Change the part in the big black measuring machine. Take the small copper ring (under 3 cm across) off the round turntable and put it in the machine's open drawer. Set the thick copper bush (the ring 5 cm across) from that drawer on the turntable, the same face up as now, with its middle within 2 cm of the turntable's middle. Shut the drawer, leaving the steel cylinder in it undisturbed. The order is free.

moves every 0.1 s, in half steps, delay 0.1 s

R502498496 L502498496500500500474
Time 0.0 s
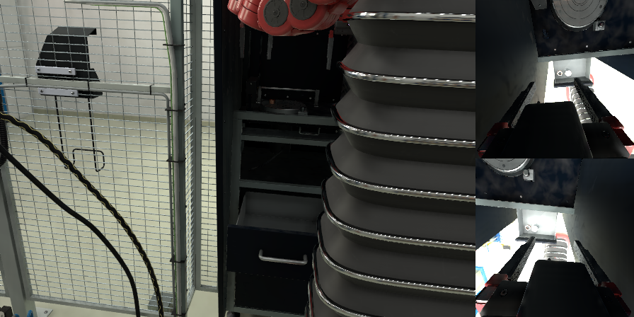C520 R583533560500600500599500486080e581470510 L512528578500600500599500485080e506466529

Re501498507 L508508511507500499500e504518506
Re502500505 L519526534516498499500e508544506
L530546561528494498500
L542566583536492495500
L548572597543490494500
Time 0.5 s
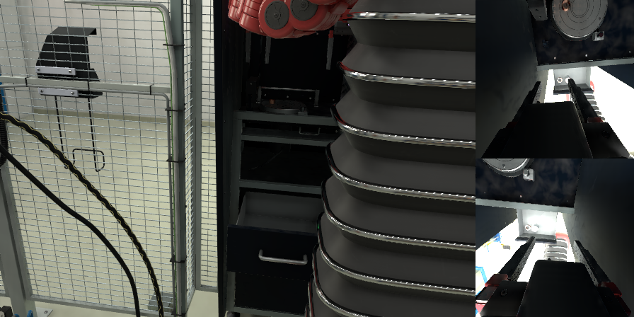C520 R583533560500600500599500486080e581470511 L517537588502599514599500489054e508474530

Re500498504 L555576602546488496500e540602500
L558576604548486497500e553620501
L562574606548484497500e570632503
L562570606547480499500e581624506
L562564601545478499500e594622512
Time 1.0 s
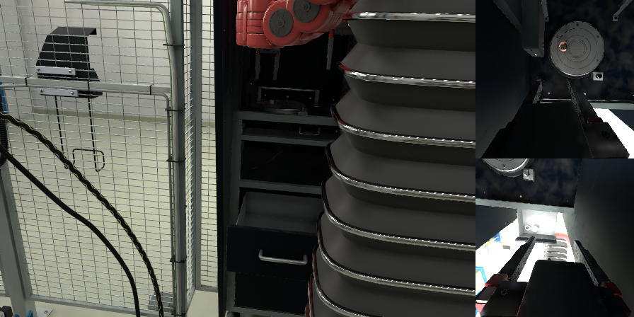C520 R583533560500600500599500486080e581470510 L527551609501591541600500498054e519496531

L556556585539478501500e597612511
L547546567532482502500e588596512
L530530543523486502500e564568506
L516516521e537540502
hold
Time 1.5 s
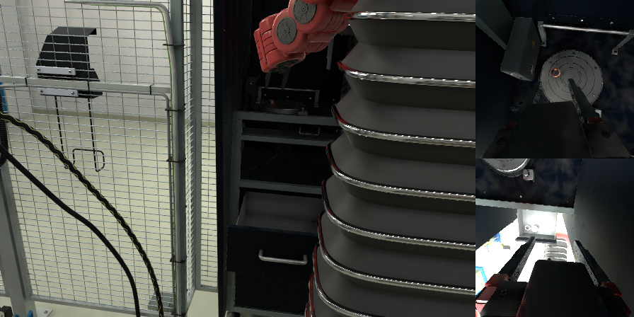C520 R583533560500600500599500486080e580470510 L536561623494581558599500510054e535512533

hold
L501498498502498501500
hold
hold
L502508510
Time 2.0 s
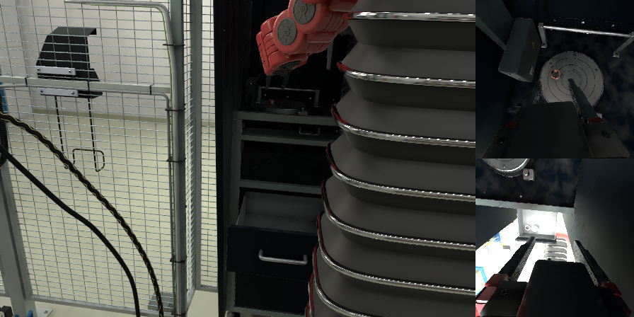C520 R583533560500600500599500485080e581470510 L536561623494581559599500511054e536513533

L501522521
L499536533499500502500
L500546538
L498546537
L499548530
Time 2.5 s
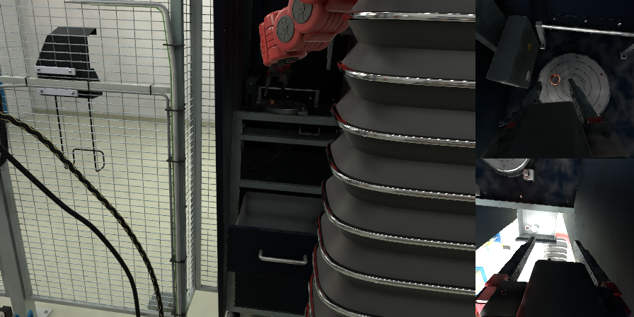C520 R583533560500600500599500486080e580470510 L535569630493581558599501511054e534511540

L498538521
L500528513
L500514504
hold
hold
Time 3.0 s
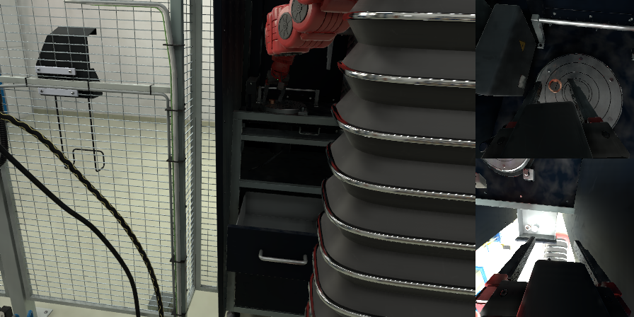C520 R583533560500600500599500486080e580470510 L535575634493581558599501511054e534510544

hold
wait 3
L503494493
hold
hold
hold
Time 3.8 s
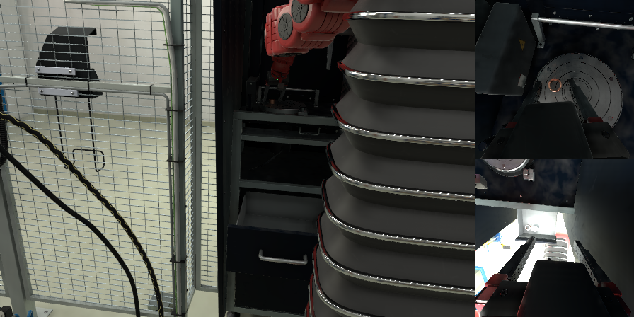C520 R583533560500600500599500486080e580470510 L535575633493581558599501511054e534510544

hold
L503496495500500500460
L503496495500500500460
L502496496500500500460
L502496496500500500460
L502496496500500500467
hold
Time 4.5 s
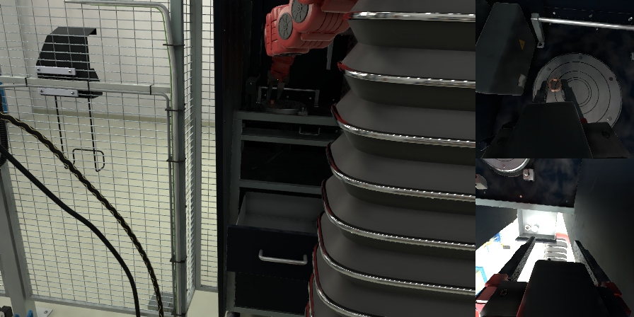C520 R583533560500600500599500486080e580470510 L535575633493581558599500511026e534510544

L501490494
L500470491
L498448481501496498500
L487428463498486499500
L478422440496474498500
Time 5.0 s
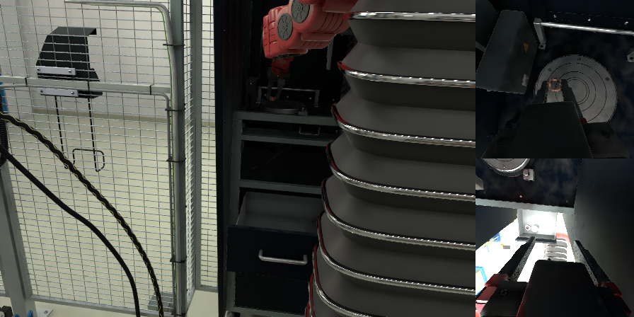C520 R583533560500600500599500486080e580470510 L534566630491581558599500515026e533510541

L467438417494462499500
L460458400492454498500
L452480383492450498500e567532439
L448496373492448498500
L447506367494450499500
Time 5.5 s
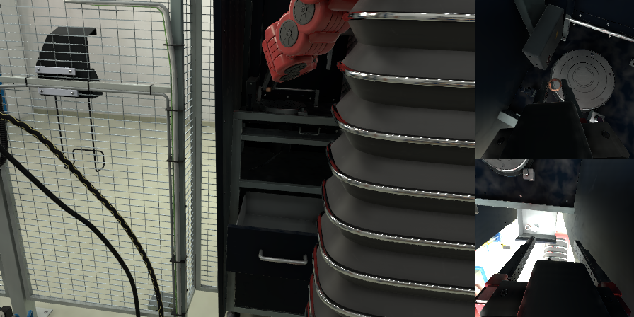C520 R583533560500600500599500486080e581470511 L525560608477583550590498544026e545517528

L448514364493452501500e593536445
L449524362493454501500e588548452
L453534359492454503500
L460550363494454504500
L469568372496458505500
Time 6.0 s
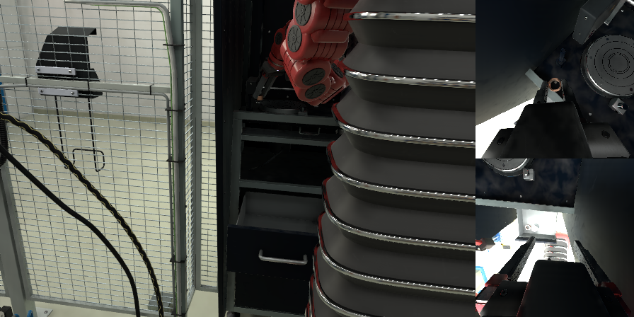C520 R583533560500600500599500486080e580470511 L516565583465585540573498568026e562526516

L482590391498464504500
L495610411500470504500
L507626435502478505500
L518636453502486505500
L520638468502490505500
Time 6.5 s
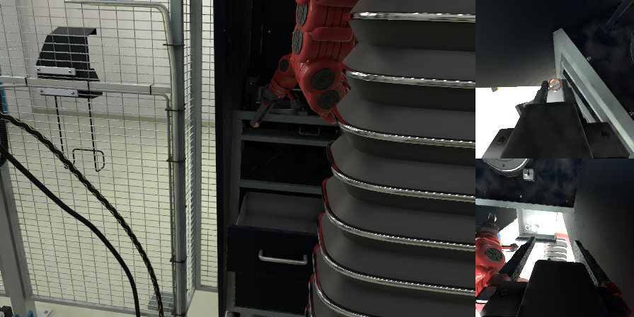C520 R583533559500600500599500486080e581470511 L515588566456584532558500582026e569542502

L521640475503494504500e499576453
L516642477503496504500e491574458
L515642478504498502500e484574464
L510642478504498502500e477574469
L508644479504498500500e470574474
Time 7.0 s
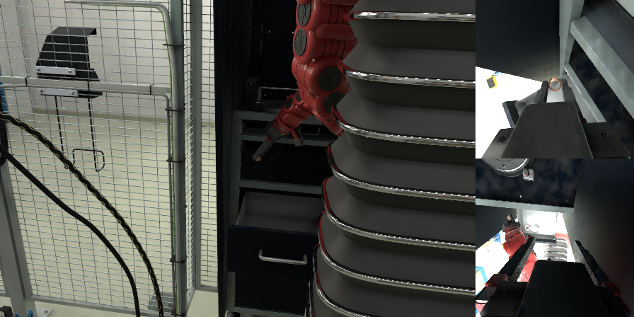C520 R583533560500600500599500486080e581470511 L518618562451582530554501584026e567558494

L505640480504500500500e465570481
L500634482
L499616484
L499592484501500498500
L499558488
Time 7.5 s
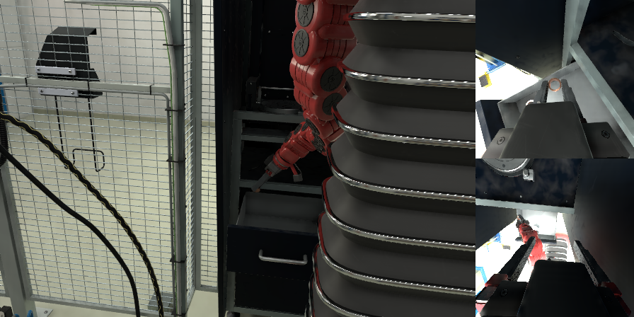C520 R583533560500600500599500486080e581470511 L518646559450581531553500585026e559571491

hold
hold
hold
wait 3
L502498501
hold
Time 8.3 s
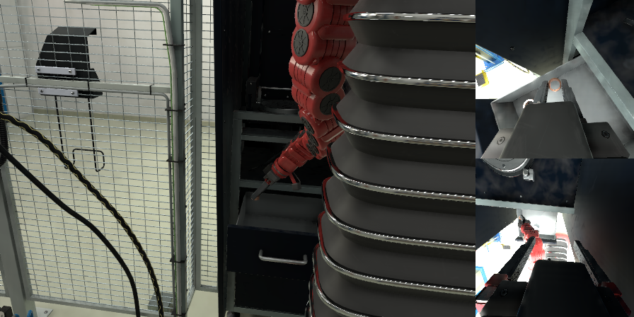C520 R583533560500600500599500486080e581470511 L518649558451581531553500585026e558572492

L502496501
hold
L500496500
hold
hold
R502500496 L501500498
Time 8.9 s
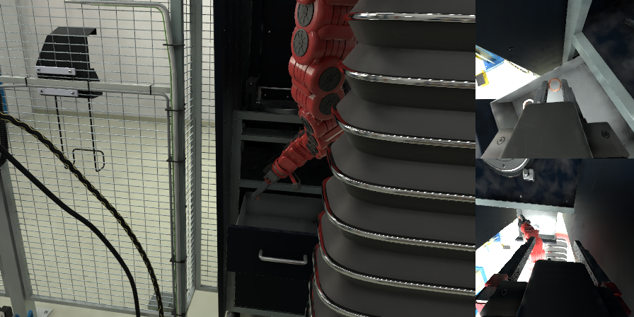C520 R583533560500600500599500486080e581470511 L518649559450581531553500585026e557572492

R502510496e503510504 L501510498e500512500
R502526496e503526504 L501526498e500528500
R501544498e503544504 L501542498e499546502
R501560498e503556504 L500558500e496556503
R501568498e502564501 L500566500e494560504
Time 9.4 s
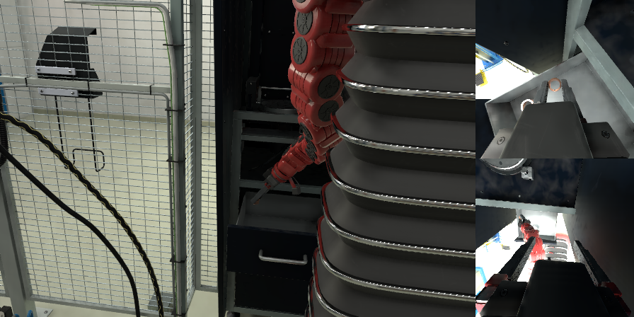C520 R583540560500600500599500486080e581476511 L518656559450581531553500585026e557579492

R502562496e502560501 L500562500e496558503
R502558496e502560501 L501558498e498556504
R504554497e503558504 L501554498e501554503
R504554497e503558504 L501552498e500556500
R503554499e503556504 L501552498e500556500
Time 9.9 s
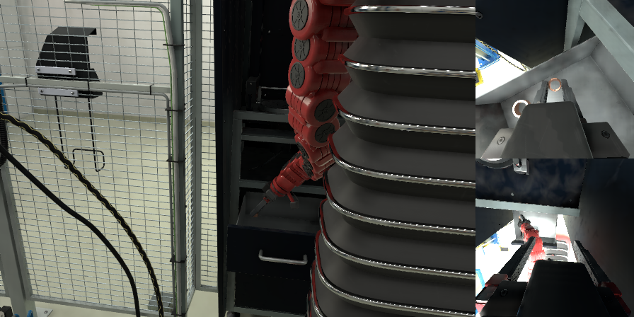C520 R583554560500600500599500486080e581489511 L518670559451581531553500585026e557591492

R501548498e501552503 L503546499e503554499
R501534498e501540503 L500534500502500501500e505544498
L500516500
R502504496
hold
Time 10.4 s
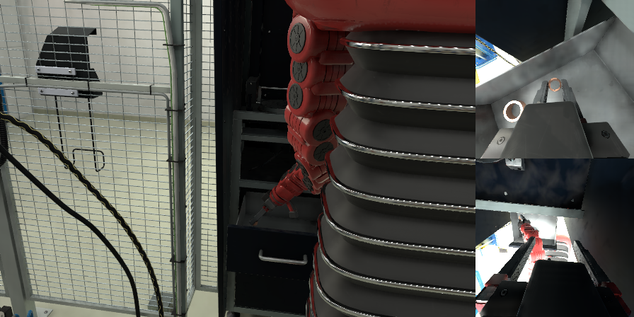C520 R583560560500600500599500486080e581496511 L517675559450581532553500585026e558599492

hold
hold
hold
L501518503
L499538506
L497556510
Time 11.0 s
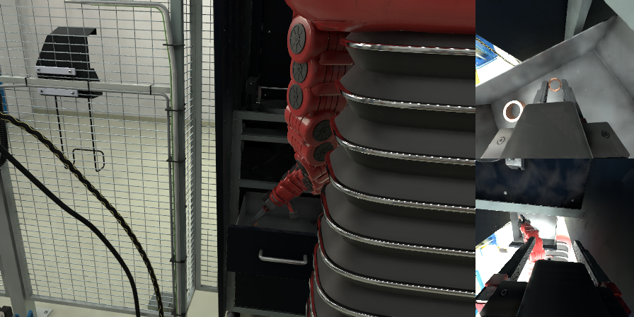C520 R583560559500600500599500486080e581496511 L517678559449580532553500585026e556600493

L498560508499502497500
L498554504
L497538501
L499524497
hold
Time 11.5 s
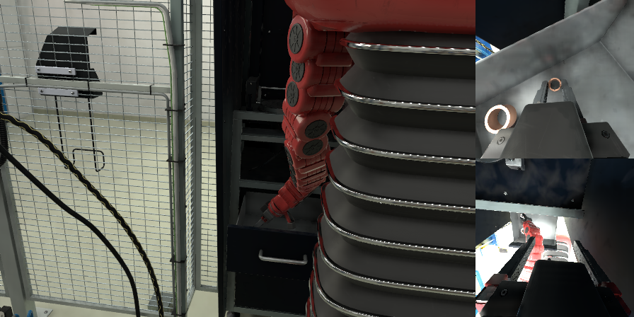C520 R583560560500600500599500486080e581496511 L517689561450581532554500584026e550601500

hold
hold
hold
L502500496500500500540
hold
hold
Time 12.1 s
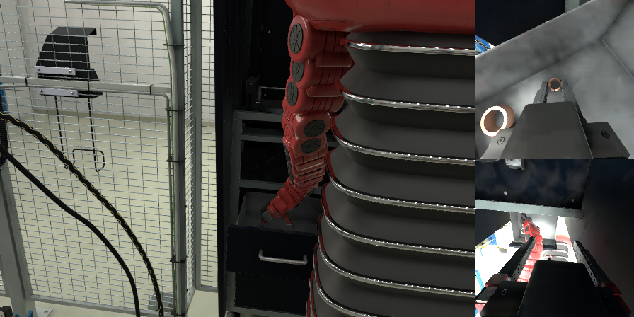C520 R583560560500600500599500486080e581496511 L517689561450581532554500584045e549601501

hold
hold
hold
L501494498
L502478496498498499500
L504456491498494499500
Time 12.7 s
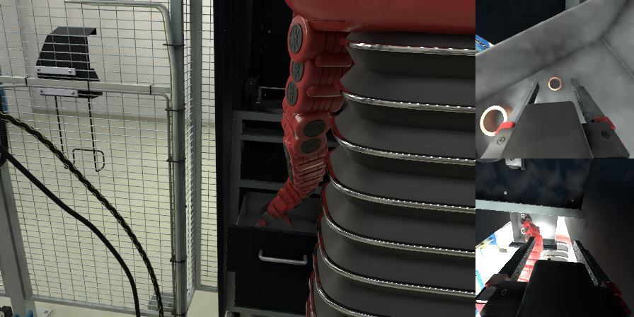C520 R583560560500600500599500486080e581496511 L517689561451581531554500584066e550601500

R502498496 L505436476497484496500
L502428459496474494500
L500440440495466493500
L496456431495460491500
L498472426494456490500
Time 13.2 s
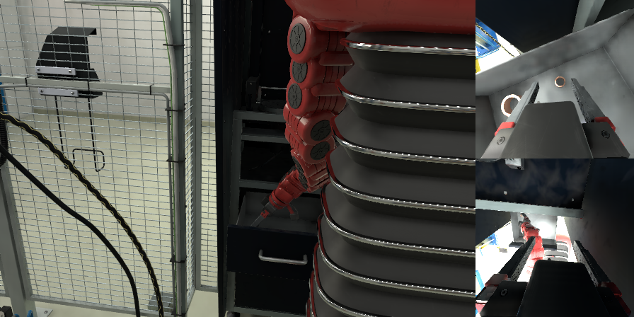C520 R583560559500600500599500486080e581496511 L518677552451585521538499592066e558598493

L495480420494454490500e521482488
L494486412495456488500e520484481
L491490404496458489500
L491492413498466490500
L490496424498472495500
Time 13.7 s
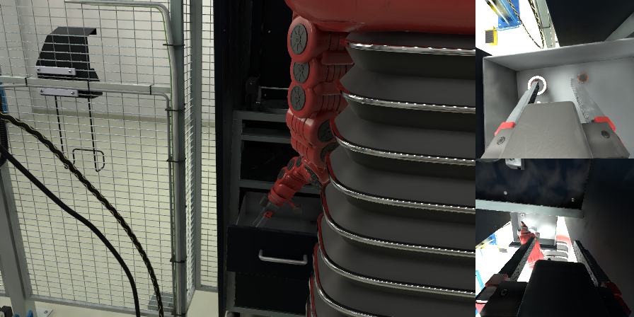C520 R583560560500600500599500486080e581496511 L516674537455589506512499599066e562596487

L493498450
L497498474498490499500
hold
hold
hold
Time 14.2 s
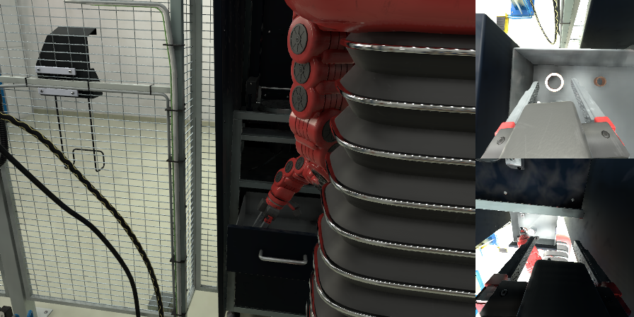C520 R583560560500600500599500486080e581496511 L515674529456590501502500600066e563596485

L496516498500500500512
L493538497500502500500
L491558496
L488564497
L493558497
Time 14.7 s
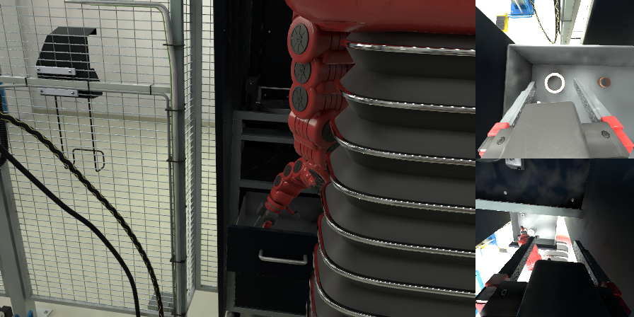C520 R583560560500600500599500486080e581496511 L514683528456590500503501600078e559600485

L494544499
L497528496
hold
hold
L503498499500500500500
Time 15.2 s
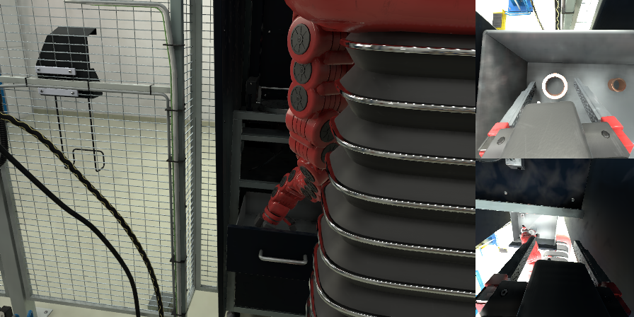C520 R583560560500600500599500486080e581496511 L513689528456590501503501600078e555602486

L503498499
hold
L501498498
L501498498500500500460
L501498498500500500460
L501498498500500500460
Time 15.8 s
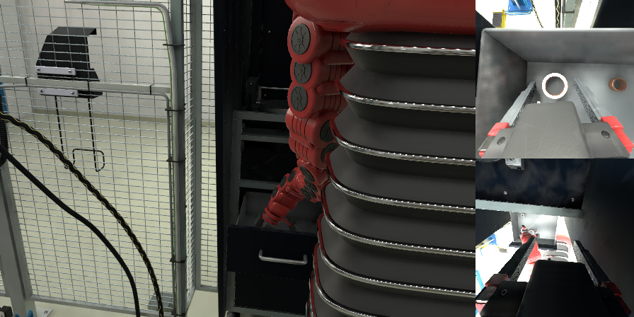C520 R583560560500600500599500486080e581496511 L513689528456590500503501600078e555602486

L501496498500500500460
L501496498500500500460
L501496498500500500460
L501498498500500500490
L501498498500500500490
L500484500502500501490
L501464503
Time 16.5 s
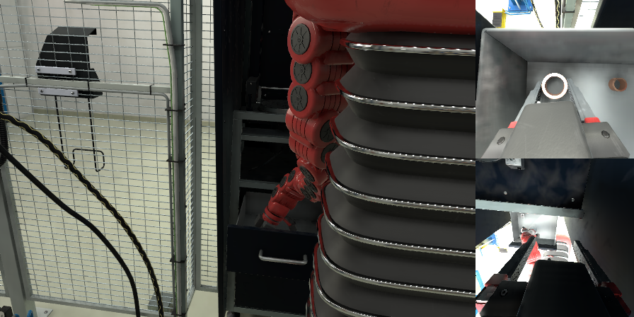C520 R583560559500600500599500486080e581496511 L513689528456590500503501600049e555602486

L501432507502502501500
L501400512e540458500
L503376517499504502500e543446508
L504364524499506502500e541438516
L506360529498506504500e537436525
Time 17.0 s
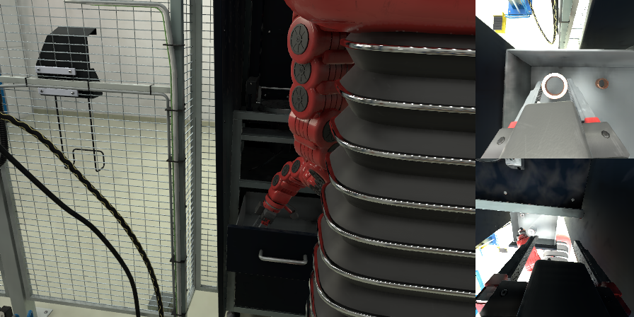C520 R583560559500600500599500486080e581496511 L514669531457590503505499600049e563594485

L509360536498508504500
L515360543498510504500
L516362550499512502500
L515360556499512502500
L512362557499516502500
